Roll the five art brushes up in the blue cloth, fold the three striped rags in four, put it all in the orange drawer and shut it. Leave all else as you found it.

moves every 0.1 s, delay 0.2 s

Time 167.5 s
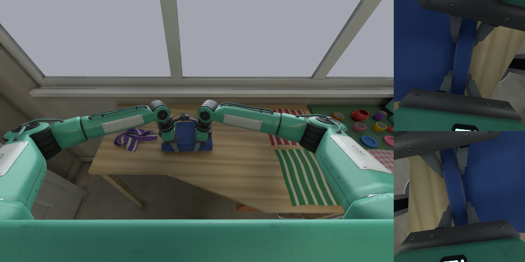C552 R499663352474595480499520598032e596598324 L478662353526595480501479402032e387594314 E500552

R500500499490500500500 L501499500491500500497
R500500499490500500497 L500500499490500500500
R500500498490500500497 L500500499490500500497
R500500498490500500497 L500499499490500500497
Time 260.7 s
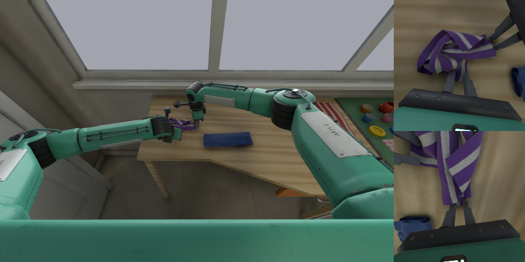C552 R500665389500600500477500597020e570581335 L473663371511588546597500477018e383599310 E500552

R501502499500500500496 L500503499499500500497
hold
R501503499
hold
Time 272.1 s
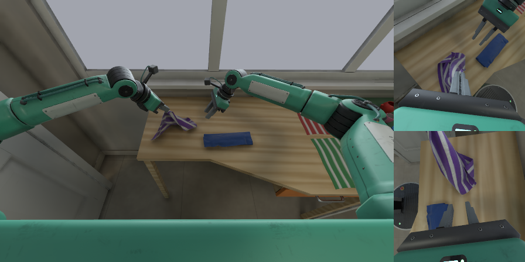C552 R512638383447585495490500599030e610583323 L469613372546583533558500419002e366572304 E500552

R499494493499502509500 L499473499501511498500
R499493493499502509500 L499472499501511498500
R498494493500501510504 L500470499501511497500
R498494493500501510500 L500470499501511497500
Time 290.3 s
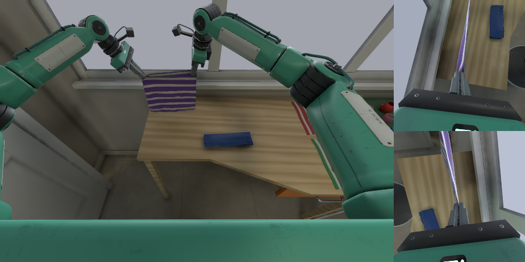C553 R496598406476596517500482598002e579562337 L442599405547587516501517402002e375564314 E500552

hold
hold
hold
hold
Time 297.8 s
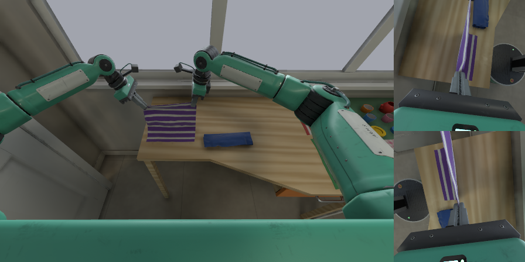C553 R496624384476597500499500600002e587578333 L442625384547588500500500400002e367574305 E500552

R502511514 L500512514
R501511513 L501512513
R501511512 L501511512
R501511511 L501511511
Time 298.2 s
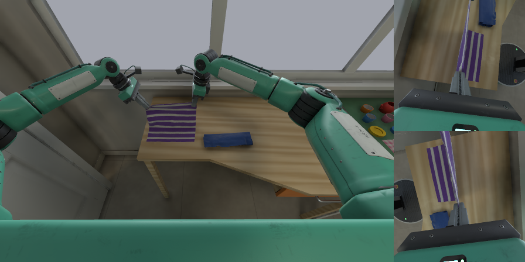C553 R496630390476597500499500600002e583580334 L442631390547588500500500400002e372576309 E500552

R502510510 L500510510
R501509509 L501509509
R501507508 L501507508
R501506507 L501506507
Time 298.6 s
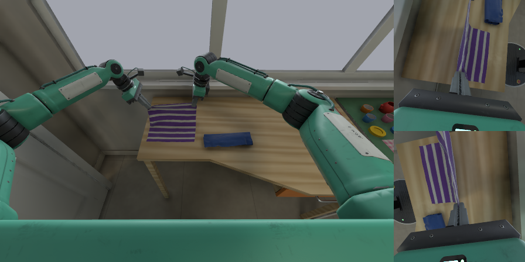C553 R496635395476597500499500600002e580581334 L442635395547588500500500400002e376578311 E500552

R501505506 L501505506
R501504504 L501504505
R501502502 L500502503
R501501501 L501501501
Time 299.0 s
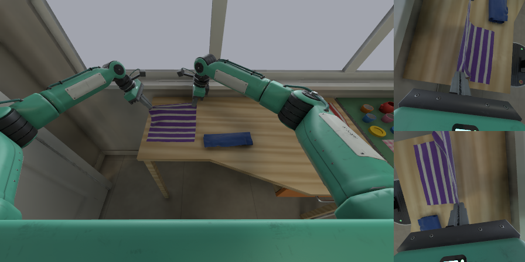C553 R496637398476597500499500600002e577582334 L442638398547588500500500400002e378580313 E500552

hold
hold
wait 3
R501499497501500500500 L500499498501499500500
R501500496503500500500 L500500496
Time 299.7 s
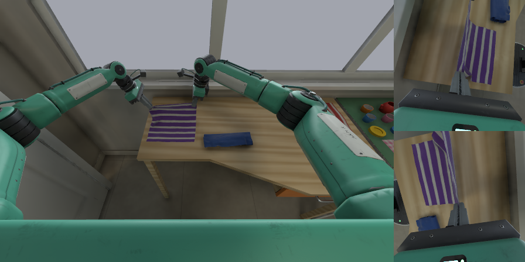C553 R496638398476597500499500600002e577582334 L442639399547588500500500400002e379580314 E500552

R501501494504500500500 L500501494502500500500
R501502493505500499500 L501501493503501500500
R501503492505500499500 L500501492503500500500
R500503491506500499500 L500502492503500500500
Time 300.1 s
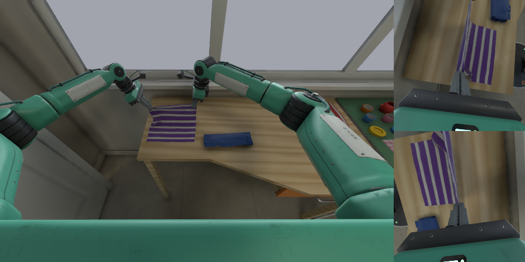C553 R496639397476597505500495600002e580583333 L442640397547588503500503400002e376580312 E500552

R500503491507500500500 L500503491503500500500
R501504490507500500500 L500504490503500500500
R501504490507500499500 L501504489503500500500
R500504489507500499500 L501504490503500500500e493500493
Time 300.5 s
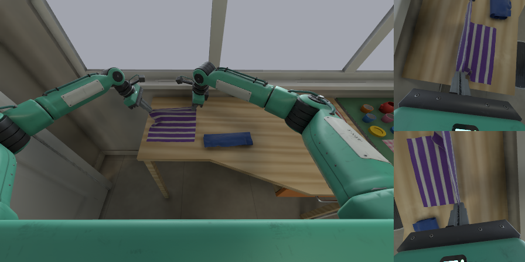C553 R496640393477596514500485599002e585585332 L442641394547588506501507400002e373581308 E500552

R500505489507500499500e508501498 L500504490503500501500
R501506488507500499500 L500504489503500501500
R501505489507500500500 L500504489503500500500
R501505489507500500500 L500504489
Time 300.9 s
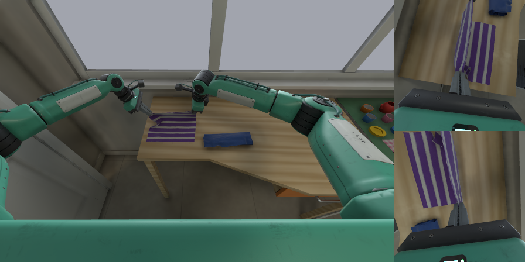C553 R496643388479594525500474597002e589585331 L441643389547588511501512401002e369581305 E500552

R500505489506500499500 L500505490501500500500
R500505490506500499500 L500505490
R500505490505500499500 L500505490
R501506489505500500500 L501505490
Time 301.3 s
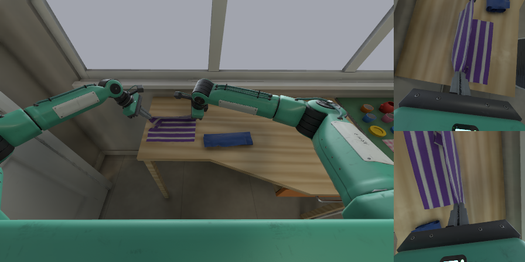C553 R495645385479592533500466594002e591587329 L441646386547587512501513401002e367582301 E500552

R501507488505500500500 L500506489
R501508488506500499500 L500507488
R500509488506500499500 L500508487500500501500
R500509488505500499500 L500508488
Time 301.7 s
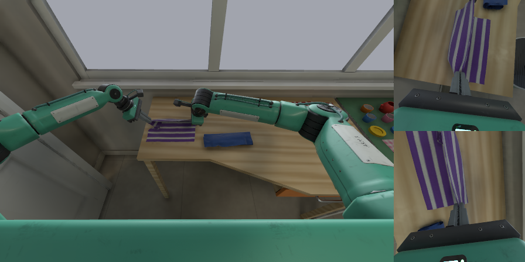C552 R495648380480589540499459591002e593590328 L441649381547588512501513401002e365583299 E500552

R500510487505500500500 L500509487499500501500
R500510487506501500500 L500509487
R500509487506501499500 L500509487499500501500
R501509487505500499500 L500508488
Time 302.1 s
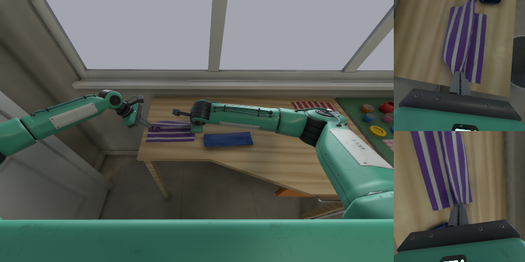C552 R495652376481586546500453588002e595594326 L441653377546588511501512401002e363584297 E500552

R501509488504500499500 L500508489499500501500e499499499
R501509490504500500500 L501508489
R500508490504500500500 L501507490
R501508490504500500500 L500507491500500501500
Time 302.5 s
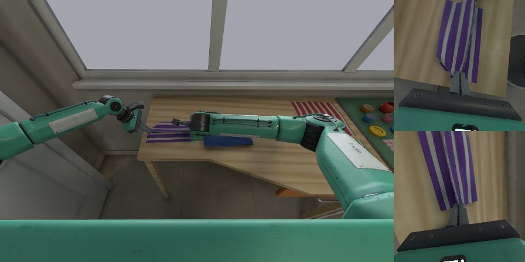C552 R495657371482583552500447585002e595597324 L441657372545589510501511401002e362584295 E500552

R500505492503500499500 L500505492499500501500
R500504494502500499500 L500504493
R500503495502501500500 L500502495
R501502496 L501501497
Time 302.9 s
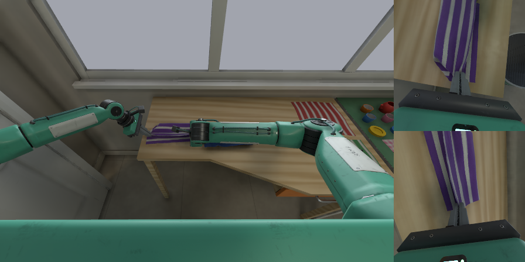C552 R495659368482581556499443582002e595600323 L440660369544589509501510401002e361585294 E500552

L501500498
L501499499500500501500
hold
hold
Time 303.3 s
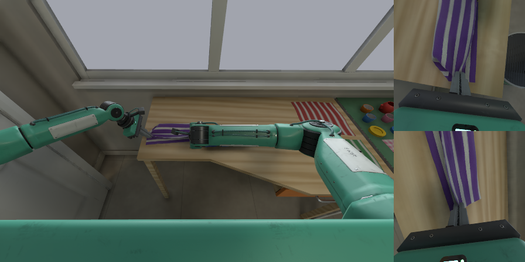C552 R495660367483581556500443582002e595601323 L440660369544589509501510401002e361585294 E500552

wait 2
R501497500498500500500 L501497500
R501494502496499501500 L501494501501500500500
R502491503494499501500e501489505 L501491502
R502489503493500501500e501487506 L501489503501500501500
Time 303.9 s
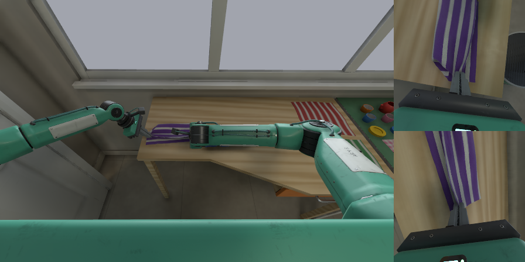C552 R495659368482582555500444583002e595600323 L441660369544589509501510401002e361585294 E500552

R502487504492500501500 L501488503
R502486505491500502500 L501487504501500501500
R502485505490499502500 L501485504501500501500
R502484505490499502500 L501483505501500501500
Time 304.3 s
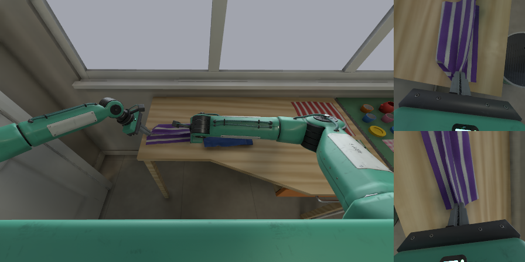C552 R495655370481587546500453588002e596595325 L441656371543590510500511401002e361583294 E500552

R502483505489500501500 L501483505501500501500
R502482506489500501500 L501483505501500501500
R501481506490499501500 L501482505
R502481506491499502500 L501482505501500501500
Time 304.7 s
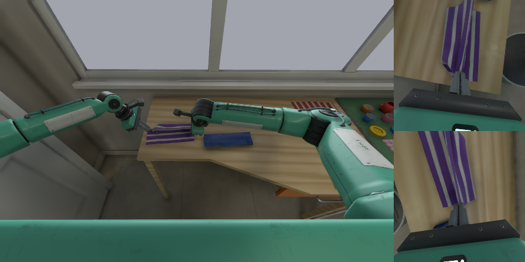C552 R496648373478593530500469595002e596590327 L441648374542590512500513401002e361581295 E500552

R502482506491500501500 L502482505
R502482506492500501500 L502482506
R502483506494500501500 L500483506500500501500
R502483506495500501500 L500484505
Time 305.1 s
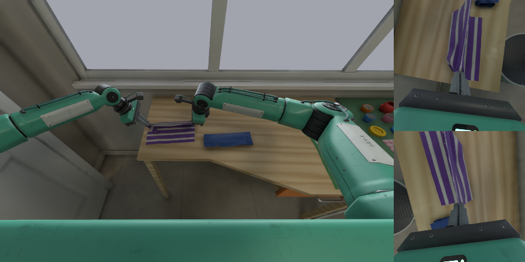C552 R496642375476595519500480598002e594586329 L441642376541590513500514401002e361579297 E500552

R501483505495500500500 L501483504e503493506
R501483505496500500500 L501483504e503490507
R501482504497500500500 L500482504499500501500e503493506
R501481504498500500500 L500481505e504496506
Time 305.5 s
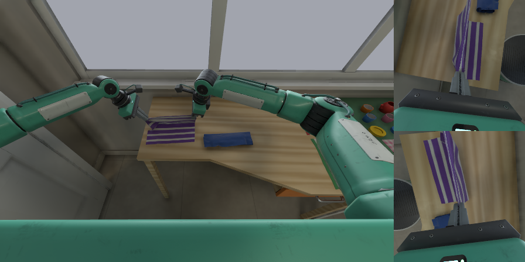C552 R496634378475596511499488599002e592583330 L441635378541590513500514401002e362576298 E500552

R501479505497500500500 L501479505498500500500e505493508
R501479505 L501479505498500500500
R501479505497500500500 L501479506498500500500
R501479505 L501479505498500500500
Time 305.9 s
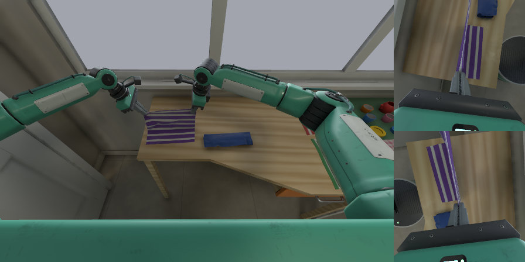C552 R496627380475597508499492600002e591579332 L441628380541591511500512401002e363573301 E500552

R501478505498500500500e493486505 L500478505497500501500
R501479504498500500500 L500478505497500501500
R501480505498501500500 L501479505497500500500
R502480505498501500500 L501481505497500500500
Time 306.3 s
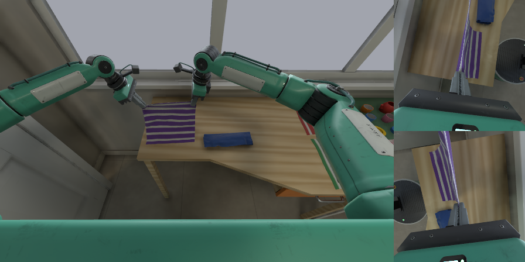C553 R496619383476597505499495600002e589574333 L441620383541591507500508400002e365570303 E500552

R501481504498500499500 L501481505
R501482504498500500500 L501482505498500501500
R501483504 L500484504497500500500
R501485504499500500500 L501485504
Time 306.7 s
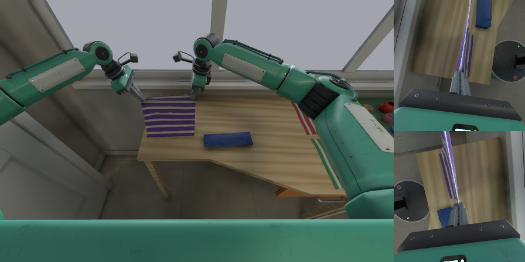C553 R496611385476597502500498600002e586570335 L441612385541591504500504400002e367567306 E500552

R501487504 L501487504498500500500
R501490503499500500500 L500490503
R502492503 L501492503499500501500
R502494502 L501494503
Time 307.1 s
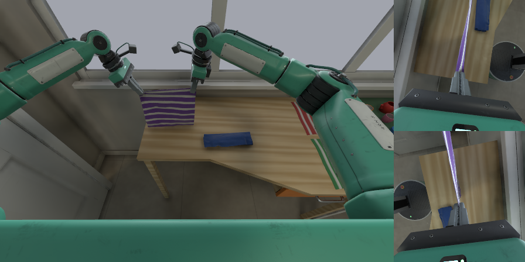C553 R496605387476597500500500600002e585567335 L441606388541591501500500400002e370565309 E500552

R501496502 L501496502
R501498502 L500498502
R501498502 L500498502
R501498502 L501498502
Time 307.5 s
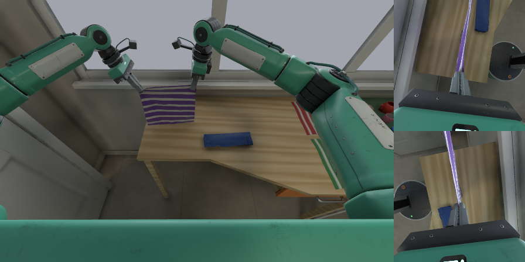C553 R496604389476597500500500600002e584566336 L441605389540591500500500400002e371565310 E500552

R501498501 L501498501
R502498501 L501498501
hold
hold
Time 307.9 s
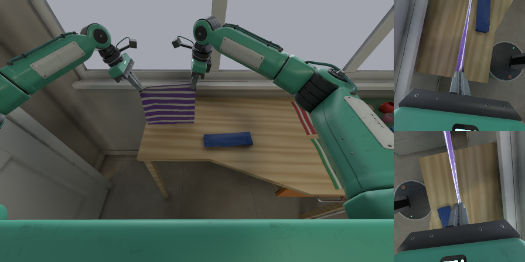C553 R496604390476597500500500600002e583566336 L441605390541591500501500400002e371564310 E500552

R501499499
hold
hold
hold
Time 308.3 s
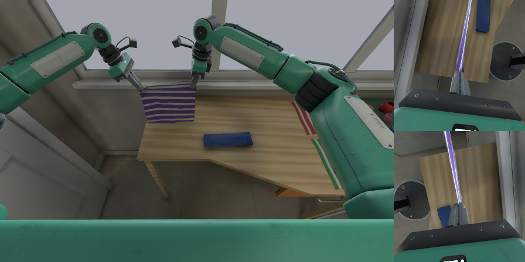C553 R496604390476597500500500600002e583566336 L441605390541591500501500400002e371564311 E500552

L501499500
R501500499
L501500499
R501502498 L500502498
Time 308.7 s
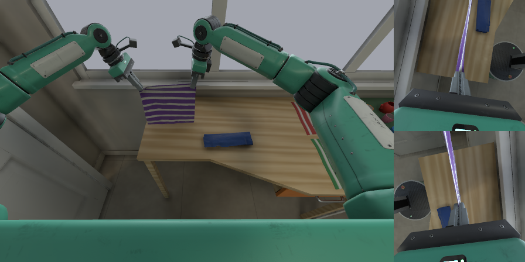C553 R496604390476597500500500600002e583566336 L441605391541591500500500400002e372564311 E500552

R502503498 L500503497
R502504497 L501503497
R502503497 L501503497
R501503496 L501503496
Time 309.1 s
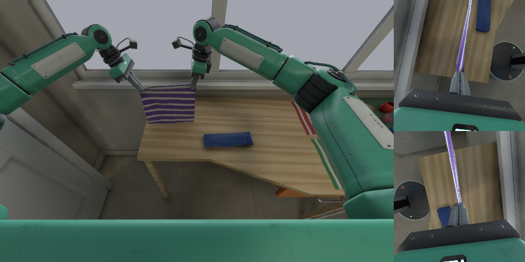C553 R496605390476597500500500600002e583567336 L441606390541591500501500400002e371565310 E500552

R501503495 L501503494e499499499
R501504493 L500503493
R501504491 L500503491
R501504489 L501503490
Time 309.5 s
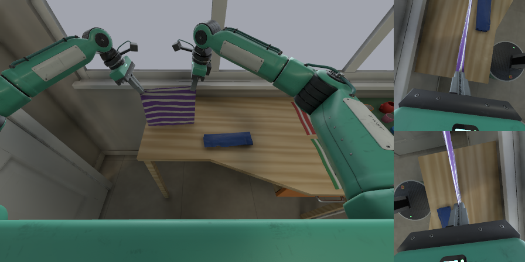C553 R496607388476597500500500600002e584568335 L441608388540591500500500400002e370565309 E500552

R502503489 L501503489
R502504489 L501504488
R501505489e504501499 L500505488
R501506488 L500505488
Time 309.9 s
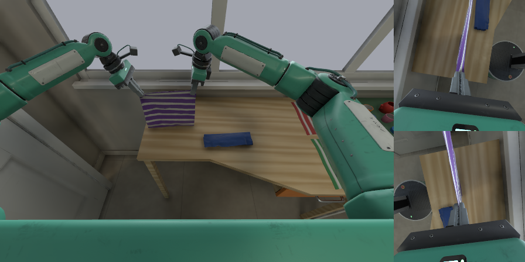C553 R496609385476597500500500600002e587570335 L441610385540591501501500400002e368566307 E500552

R501506488 L501505489
R501508488 L501507488
R501509487 L500508487
R501509486 L500509485
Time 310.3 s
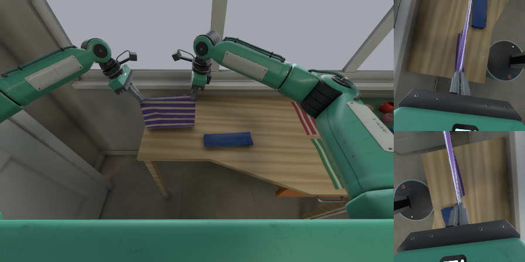C553 R496612380476597500500500600002e589571334 L441613380540591501501500400002e365568304 E500552

R501510485 L501510485
R502511484 L501511485
R502512484 L501512484
R501512484 L501512484e495503493
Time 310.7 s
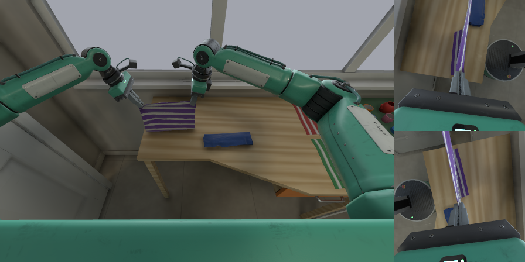C553 R496617374476597500500500600002e592574333 L441617374540591501501500400002e362569300 E500552

R501513484 L500512483e494502492
R501514484 L500512483e495502493
R501514484 L501513483
R501512484 L501513484
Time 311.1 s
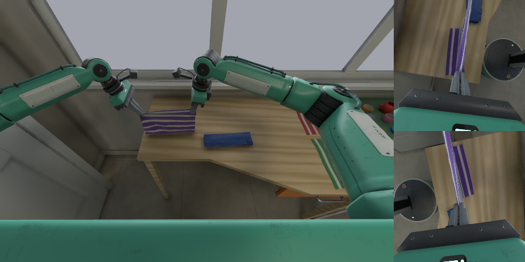C552 R496622368476597500500500600002e594578331 L441623368540591501501500400002e359570296 E500552

R502513484 L501513484
R501513484 L500512485
R501513484 L500512484
R501512485 L501511485
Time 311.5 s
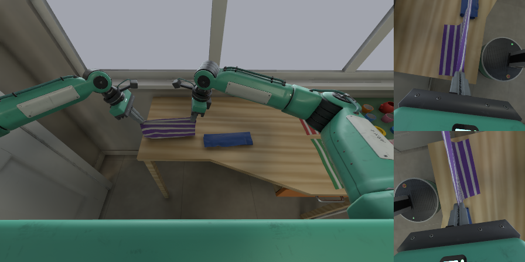C552 R496628361475597500500500600002e596582330 L441629362540592501501500400002e357572293 E500552

R502511486 L501511486
R502510488 L500510488
R501509488 L500509488
R501509490 L501508489
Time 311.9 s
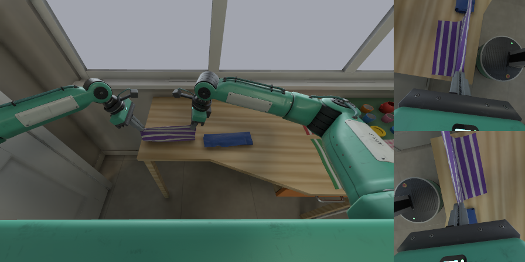C552 R496633356476597500500500600002e598585328 L441634356540592500501500400002e355574289 E500552

R501507491 L501507491
R501506492 L501506492
R501504493 L500504493
R501503495 L500502495
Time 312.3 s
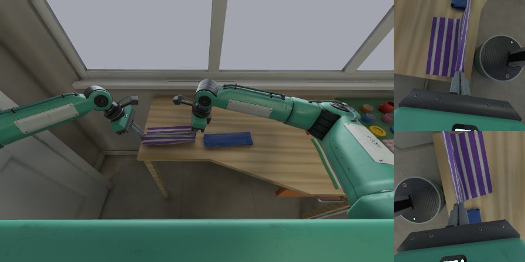C552 R496636353475597500500500600002e599587327 L442637353540592501500500400002e354575287 E500552

R501502497 L500501497
hold
hold
L501499499500500500500
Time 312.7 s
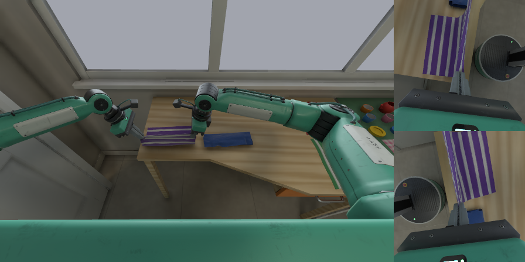C552 R496638351476597500500500600002e599588327 L441638352540592500501500400002e354575287 E500552

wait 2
R501499500499500499500 L500499500499500500500
R501500502497499499500 L500500502497500500500
R500501504496499500500 L500501503496500501500
R500502506495500500500 L500502505495500501500
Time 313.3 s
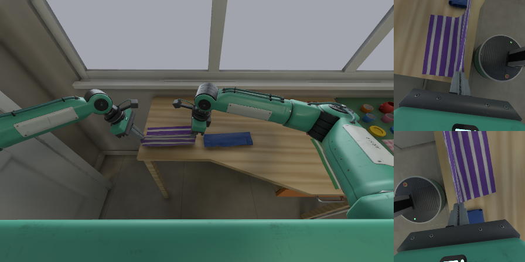C552 R496638352476597497499503600002e598588327 L441639352541591498501497400002e354575287 E500552

R500502507495500499500 L500502505495499501500
R500502507494499499500e491497504 L500502506494499501500
R500503508494499499500 L499502507494499501500
R500504509494499499500 L499503507493500501500
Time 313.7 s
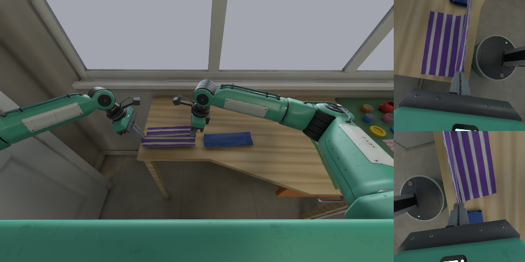C552 R496639355477597489498511599002e595588328 L441640355540591491502489401002e357576291 E500552

R500504510493500499500 L499504507493499501500
R499503510493500500500 L500504508493499501500
R499504510493499499500 L499504508493499501500
R500505509493499499500 L499503508493500501500
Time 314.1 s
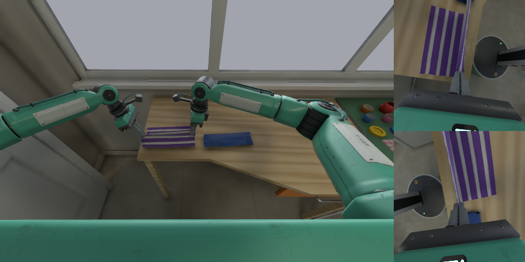C552 R495642360478595479498521598002e590588329 L440642358539590482503479402002e361578296 E500552

R500504510493499499500 L499504508493500501500e512502514
R500504510494499499500 L500504508493500501500e513501515
R499504509494499499500 L500504508494500501500
R500504508494500499500 L500504507495500501500
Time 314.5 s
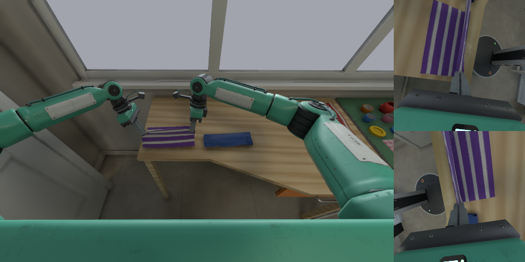C553 R494643364480593471497529596002e584589331 L440644362539588474503471404002e365579301 E500552

R500505509495500500500 L500505506495499501500
R500506509495500500500 L500505507495500501500
R500507509495499499500 L499506508494500500500
R500507510495499499500 L499507509494500500500
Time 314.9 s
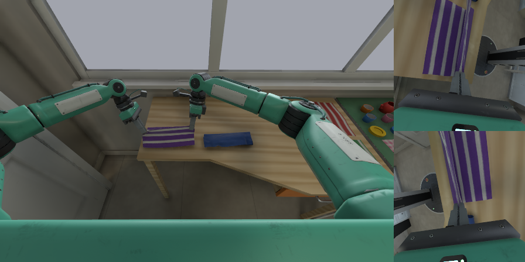C552 R494646368481591463496537593002e578589332 L439646365538586467504463407002e370580306 E500552

R500507511495499499500 L499509509494500501500
R500508511495500499500 L500509509495500501500
R500509511495500499500 L500509508495500501500
R500509511495499499500 L499509509495500501500
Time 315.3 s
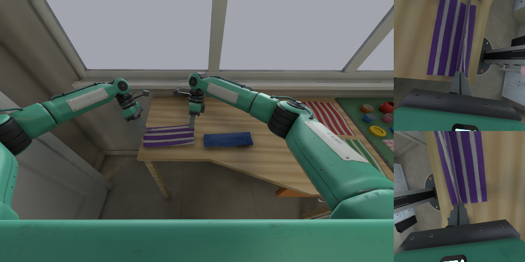C553 R493650372482588455496545589002e569590332 L439650369538583460504455411002e376583310 E500552

R500509511495499499500 L500509509495500501500
R500508511496499499500 L500509509495500501500
R500508510496499499500 L500509508495500501500
R501507509496499499500 L500508508496500501500
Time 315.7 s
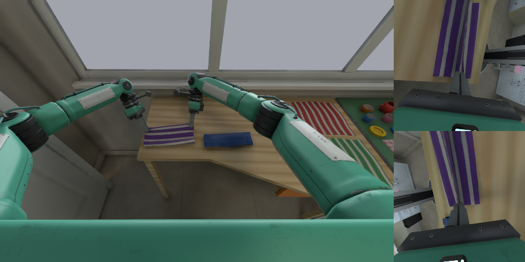C553 R493655378484584448495552585002e556589332 L438655374538580453505448415002e383585315 E500552

R501505507497500499500 L500507507496500501500
R501502502 L500506505497500501500
Re470494493 L500503502
hold
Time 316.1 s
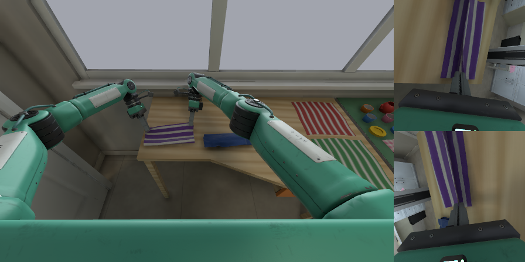C553 R492658382485582444495556583002e537586330 L439658377537577449505443418002e391588319 E500552

hold
R504498496
hold
hold
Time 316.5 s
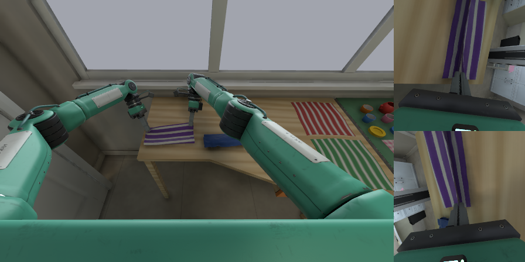C553 R492658382485582444495556583002e533585329 L438659377537578449505443418002e392588319 E500552

R502497495500500500500
R502497495500500500510 L500499499500500500510
R502498495501500500505 L500499499500500500505
R502499496 L501500499
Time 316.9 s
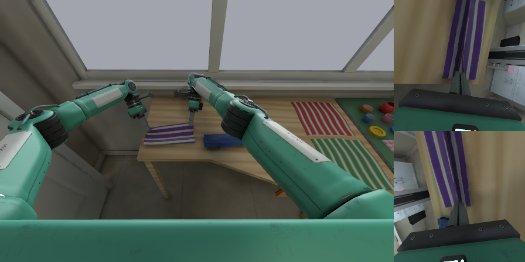C553 R492658382485582444496556583012e534586329 L438659377537578449505443418009e392588319 E500552

R503500497502499500504 L502500500500500500495
R501499497502499500510 L501500500500500500510
R502500497503500500500 L500500500
R502499498503500500500 L501500501501500500513
